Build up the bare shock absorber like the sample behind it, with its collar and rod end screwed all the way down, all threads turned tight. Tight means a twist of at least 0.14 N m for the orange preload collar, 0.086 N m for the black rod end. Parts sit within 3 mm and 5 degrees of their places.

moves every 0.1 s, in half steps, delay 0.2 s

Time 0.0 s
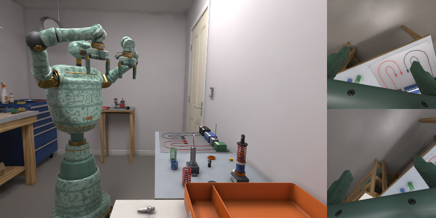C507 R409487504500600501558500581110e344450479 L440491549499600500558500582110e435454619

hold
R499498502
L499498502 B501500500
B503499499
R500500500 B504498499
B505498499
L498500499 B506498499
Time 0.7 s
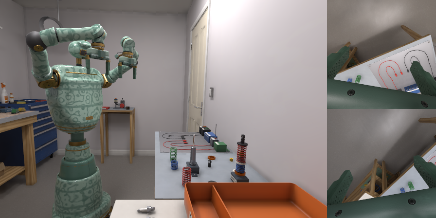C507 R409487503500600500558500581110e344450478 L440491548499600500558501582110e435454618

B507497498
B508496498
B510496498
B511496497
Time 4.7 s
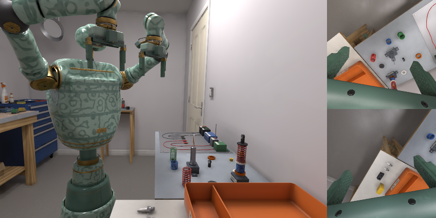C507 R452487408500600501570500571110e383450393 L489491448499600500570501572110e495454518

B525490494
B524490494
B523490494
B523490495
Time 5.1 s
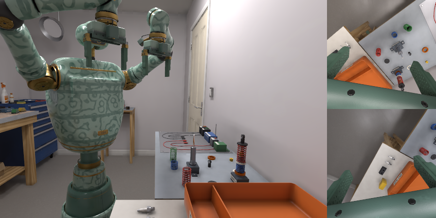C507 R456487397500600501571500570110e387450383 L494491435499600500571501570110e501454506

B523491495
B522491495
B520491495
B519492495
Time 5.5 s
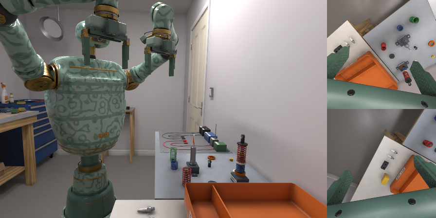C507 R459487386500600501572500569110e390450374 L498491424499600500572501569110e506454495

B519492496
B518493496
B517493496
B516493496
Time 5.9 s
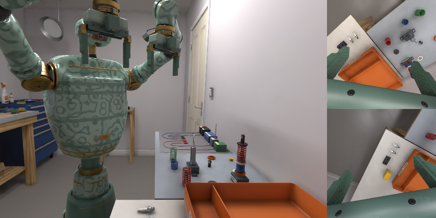C507 R462487377500600501573500568110e393450366 L501491415499600500573500568110e511454485

B515494496
B514494497
B513495497
B512495497
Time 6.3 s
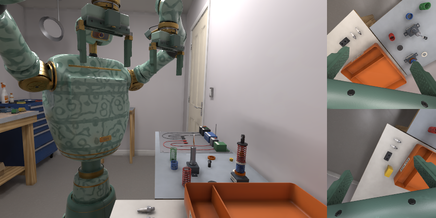C507 R464487370500600501574500567110e395450359 L503491407499600500574500567110e514454477

B511495497
B510496498
B509497498
B507497498
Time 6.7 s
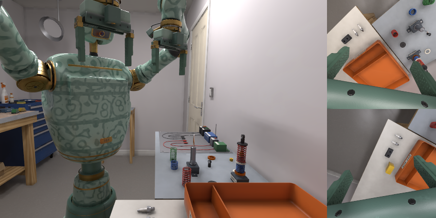C507 R465487365500600501575500566110e396450355 L505491401499600500574500567110e516454472

B506497499
B505498499
B504499499
B502499499
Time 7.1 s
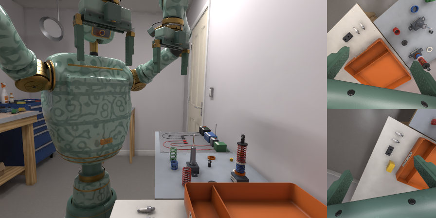C507 R466487362500600501575500566110e397450352 L506491398499600500575500566110e518454468

hold
hold
hold
hold
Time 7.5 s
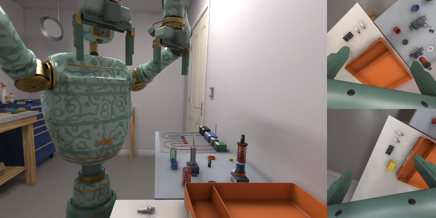C507 R466487361500600501575500566110e397450352 L506491398499600500575501566110e518454468

hold
L506510512
L515524525
L527540543502498501500
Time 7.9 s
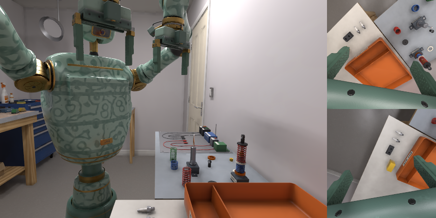C507 R466487361500600501575499566110e397450352 L507493399499600500575500566110e519455469

L537554556503498503500
L542566565503498503500
L544570569505498504494
L544570569505496504500
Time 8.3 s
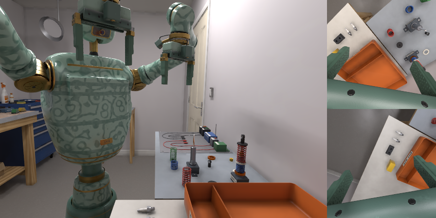C507 R466487361500600501575500566110e397450352 L515504410498600502574501567110e528462480

L544570569506496505492
L546570571506496505500e528554561
L547570569506496505490e523558560
L544570569508496506500
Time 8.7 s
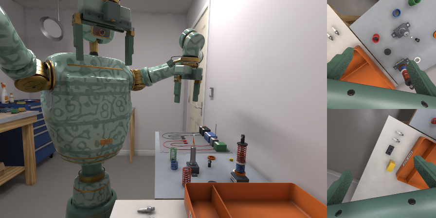C507 R466487361500600501575499566110e397450352 L527522427494600506572500570087e536473495

L544570569508496506489
L544570569508496506500
L546570571508494506491
L545570568508494509500
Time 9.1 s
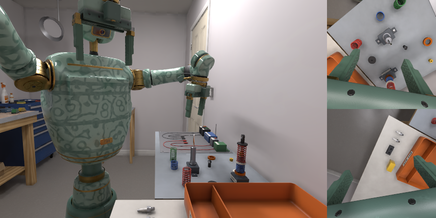C507 R466487361500600501575500566110e397450351 L537538442488599511569500572067e539484508

L545570568508496509494
L545572568509496508500
L544572567509494508500
L543572568510494510500
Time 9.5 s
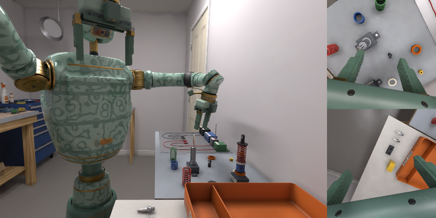C507 R466487361500600501575500566110e397450351 L546552455482597516567500574061e538493517

L543574568510494510497
L544574567510494510500
L542572562510496510500
L539568557510496510500
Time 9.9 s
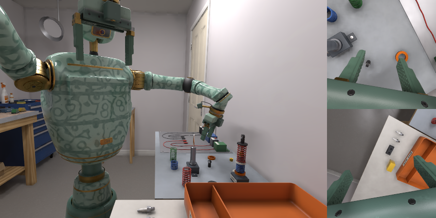C507 R466487361500600501575500566110e397450351 L556568470472594522563500577058e537500521

L534560551508496509500
L522546533507496508500
L512530517505498507500
L505514507503500503500
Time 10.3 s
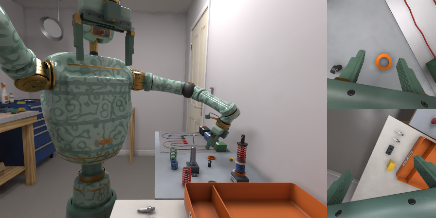C507 R466487361500600500575500566110e397450351 L563582481464589527561501580058e537507517

hold
hold
hold
hold
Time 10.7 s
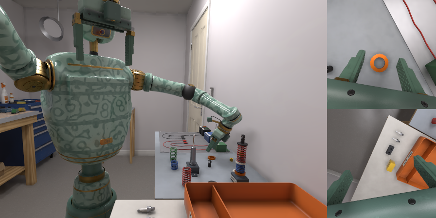C507 R466487361500600501575500566110e397450352 L564584482463588528561500580058e537508516

hold
L501498498
hold
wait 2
L500512500
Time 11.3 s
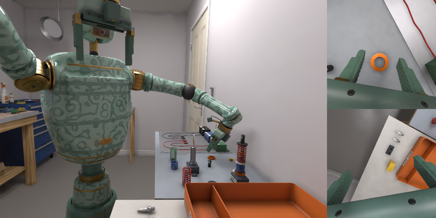C507 R466487361500600501575500566110e397450352 L564584482463589528561500580058e537508515

L503526500502500501500
L504536501
L503540500
L502534501
L500524500
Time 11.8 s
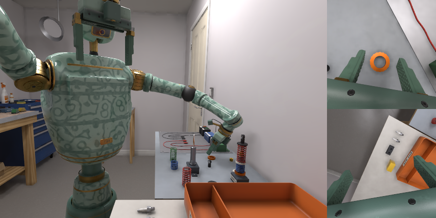C507 R466487361500600501575500566110e397450352 L565590482462588529561500580058e537513511

L500512500
hold
hold
L499498502500500500491
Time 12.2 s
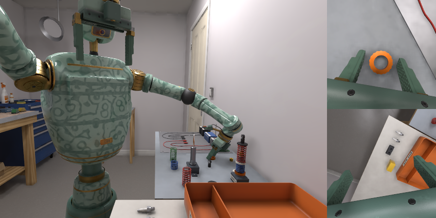C507 R466487361500600501575500566110e397450352 L565595482462588529561500580058e536515509

hold
hold
hold
L500500500498500499460
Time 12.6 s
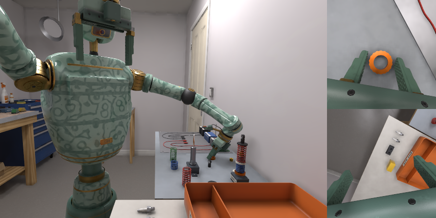C507 R466487361500600501575500566110e397450352 L565595482462588529561500580049e536515510

L500500500498500499460
L500498500500500500490
L500498500500500500490
L498500499500500500490
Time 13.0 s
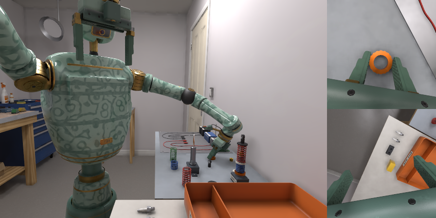C507 R466487361500600501575500566110e397450352 L565595482463588528560500580039e536515510

L497500500
hold
hold
hold
hold
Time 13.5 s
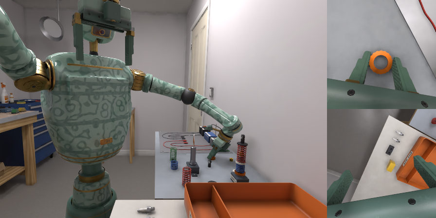C507 R466487361500600501575500566110e397450352 L565595482462588528561500580039e536515510

hold
hold
hold
L500500503
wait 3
L495482496500498500500
L488462490500494500500
L475440474500482500500
L463424460500472500500
